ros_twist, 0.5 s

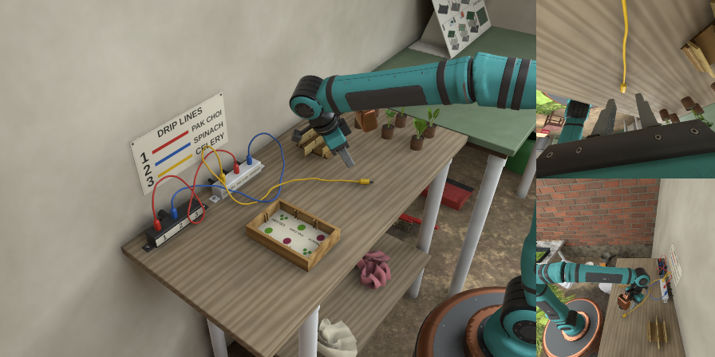R 578 162 95, -21 -42 -89, 89 -45 0, 34. Camera -143 924 863, 64 -45 -63, -60 -80 -4

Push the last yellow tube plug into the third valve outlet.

twist: {linear: {x: -0.031, y: -0.037, z: -0.070}, angular: {x: -0.18, y: 0.10, z: -0.04}}
gripper: {position: 0.034}
